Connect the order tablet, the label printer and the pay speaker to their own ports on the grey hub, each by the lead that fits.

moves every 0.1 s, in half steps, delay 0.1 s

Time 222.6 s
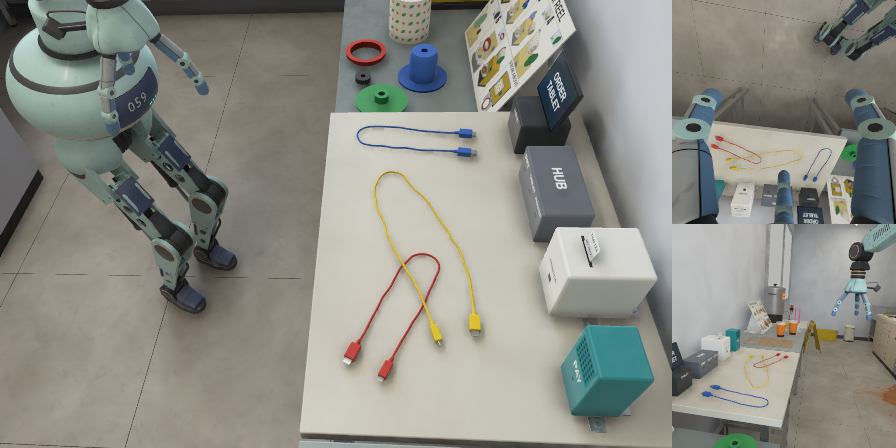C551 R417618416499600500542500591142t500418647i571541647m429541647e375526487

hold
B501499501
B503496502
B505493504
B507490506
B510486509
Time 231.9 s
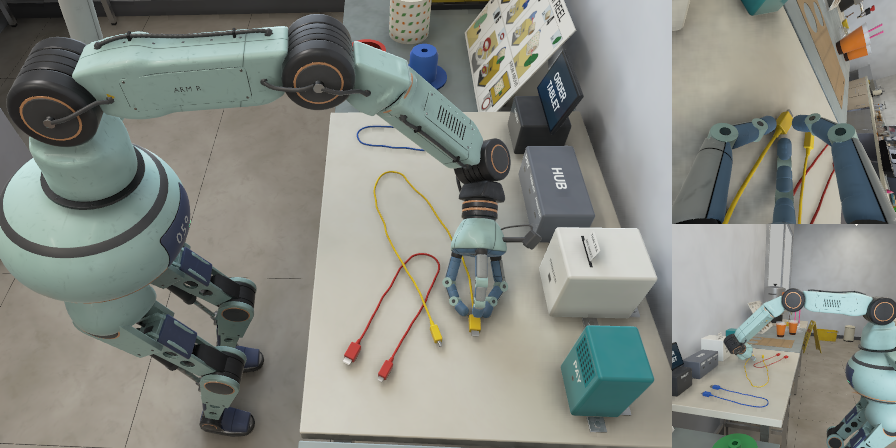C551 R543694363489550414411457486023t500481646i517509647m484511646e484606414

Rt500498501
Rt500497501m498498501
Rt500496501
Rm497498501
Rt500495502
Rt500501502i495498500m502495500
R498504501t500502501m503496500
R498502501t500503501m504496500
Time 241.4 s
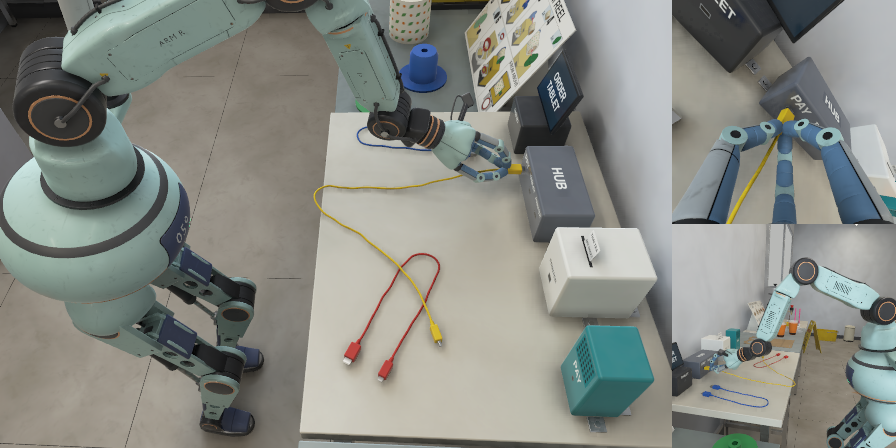C551 R567686437588547489508463407002t500490646i506503645m492506646e475578432

R521496500i498499499
R525496499t500503499
R525498499m505496498
R527496498i499500500
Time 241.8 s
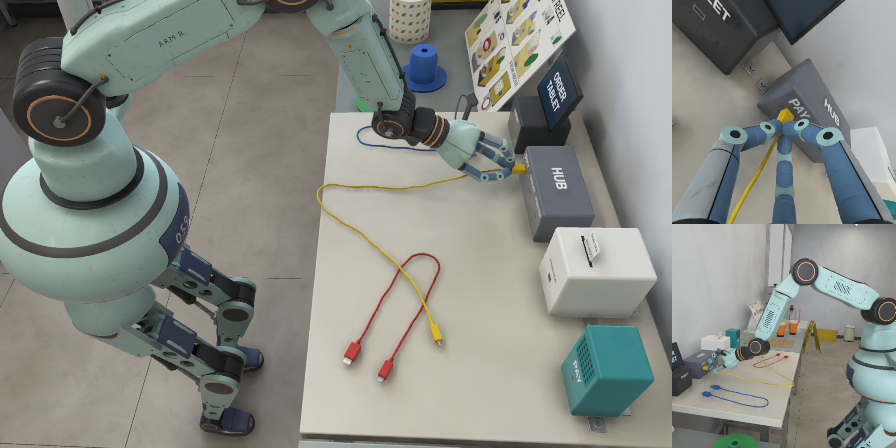C551 R569686437587548489508463407003t500490646i505503644m491506646e475578431

R531496499
R531494499
R529494500
R516496499m506497498
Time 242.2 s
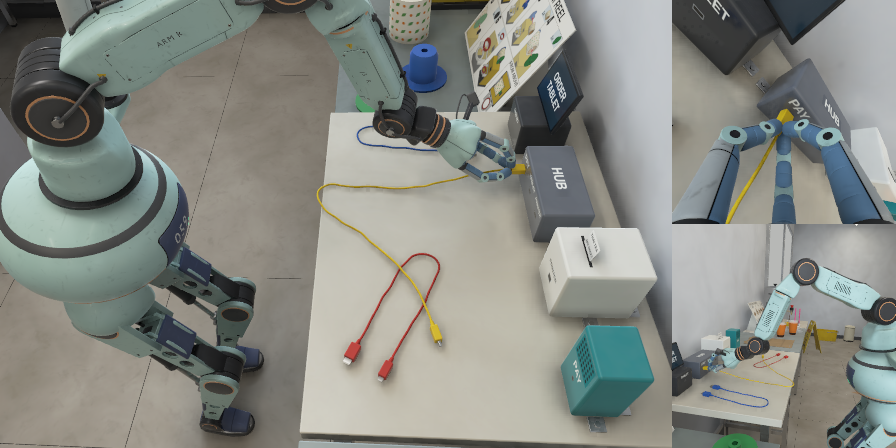C551 R569685436587548489509463407004t500489646i505503645m490506646e475579431

R502498501
R496500501
R492502500
hold
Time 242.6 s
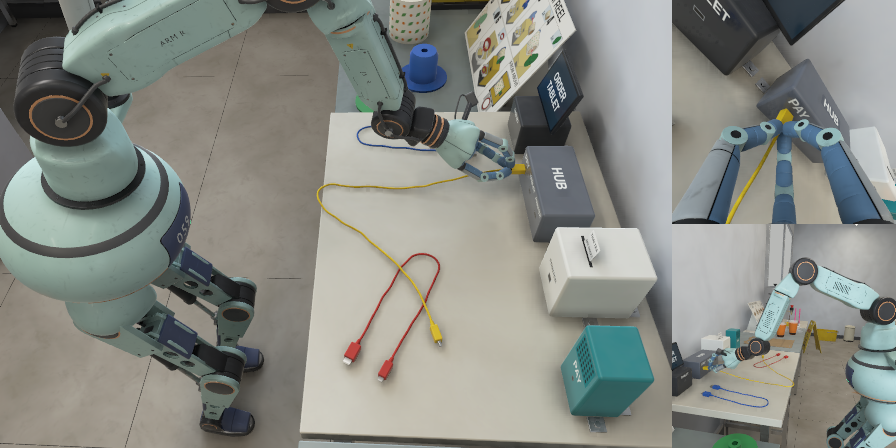C551 R569685436588547489508463407002t500490646i505503645m491506647e475578431

hold
R498500501
Rt500498501i499499502m503497501
Rt500493501i508504502m493503501
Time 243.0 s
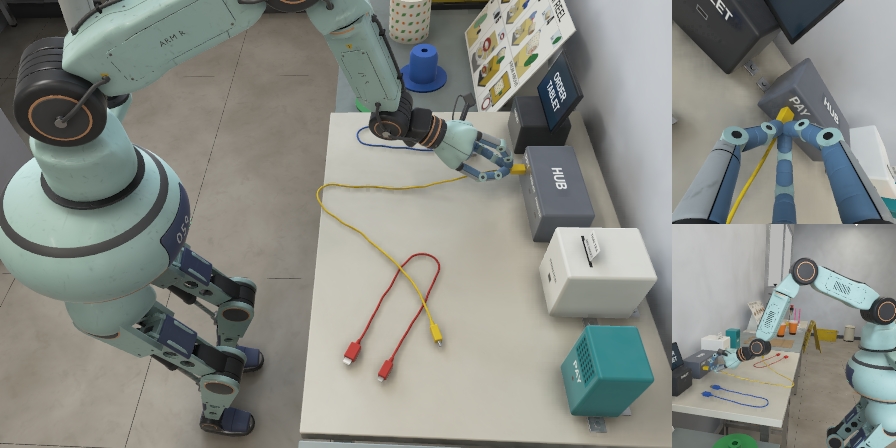C551 R568685437588547489508463407001t500491646i506504645m493505646e475578431

R502500499t500489501i511506501m490505500
R504500501i510506500m488506499
Rt500495500m493503500
Rm497501500
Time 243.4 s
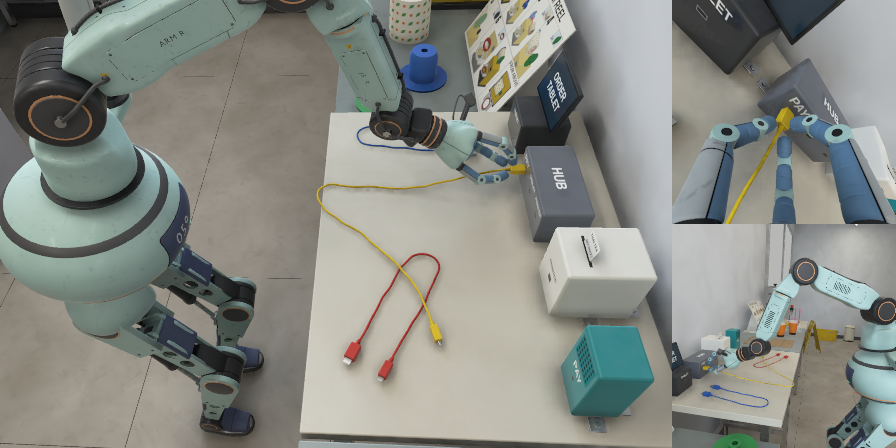C551 R568685437588547489508463407022t500481647i515509647m484510647e475578431

R496496499
R489488499
R478476502
R463470509
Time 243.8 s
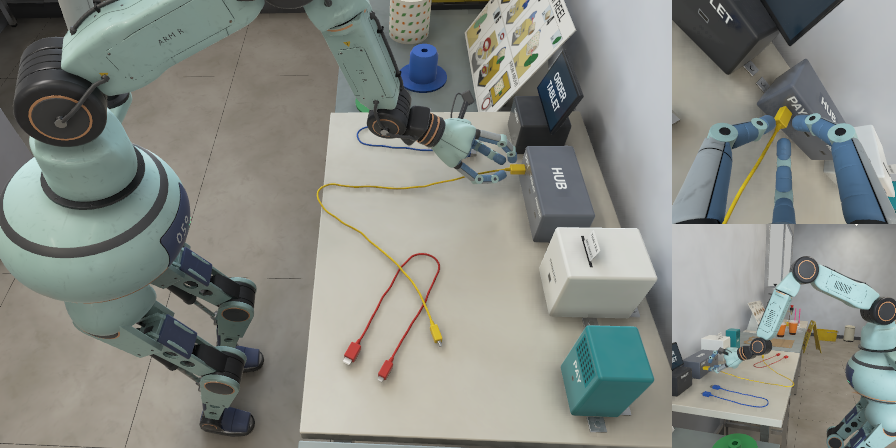C551 R566683437588546489508463407024t500480647i517510647m482510647e475577431

R450470521498500501500
R441476534496502501500
R436486551495502504500
R435498561495504504500
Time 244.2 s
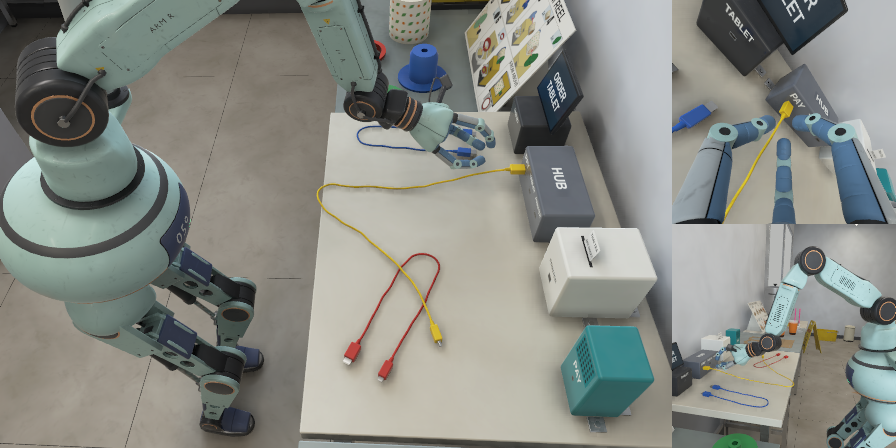C551 R555678443587547488508462408024t500480647i517510647m482510647e470568435

R440510564495504504500
R444520563493502504500
R449530553495502504500
R459534544497502503500
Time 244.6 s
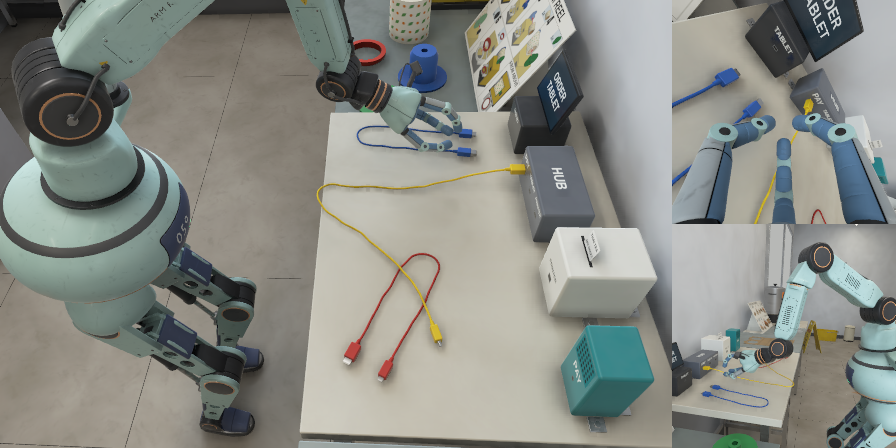C551 R542680456586549484507458410024t500480647i517510647m482510647e465567446

R472528531497502503500
R482520518
R493510506
R499502502
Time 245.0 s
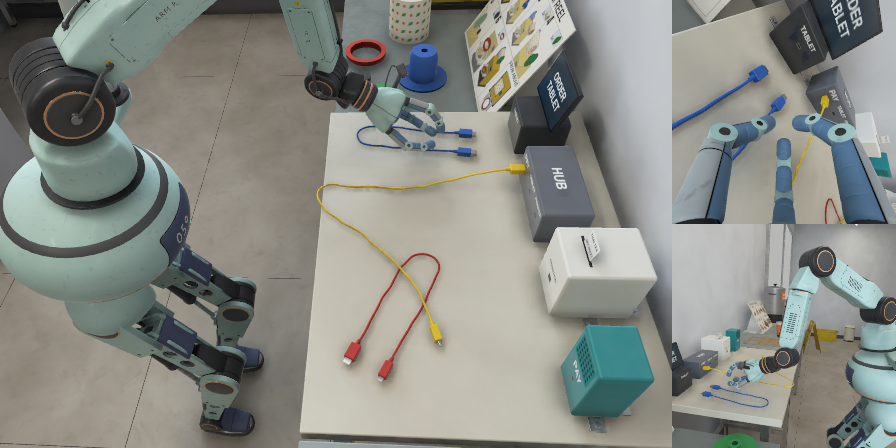C551 R536686462585550482507456410024t500480647i517510647m482510647e463571454

hold
hold
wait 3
R515504500
R531508499
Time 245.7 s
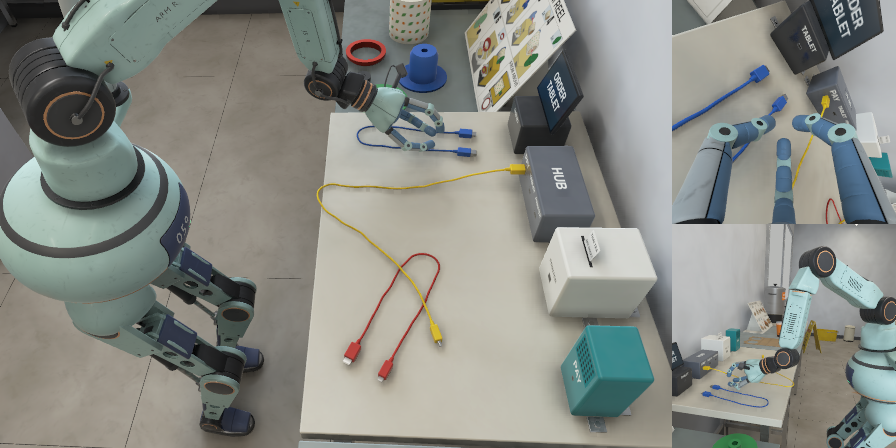C551 R536686462585550482507457410024t500480647i517510647m482510647e463572454

R547516496
R553524495
R541530496
R522532498
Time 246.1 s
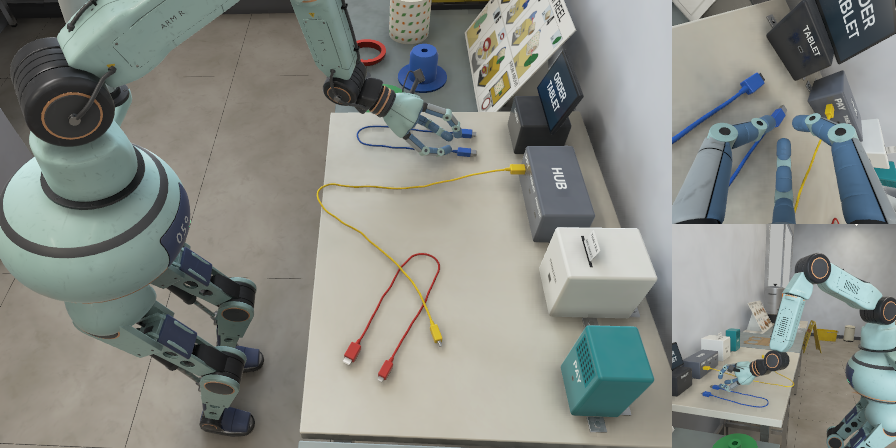C551 R546690461585550482507456410024t500480647i517510647m482510647e467577452

R508528500
R504518499
R502508499
Rm499499500
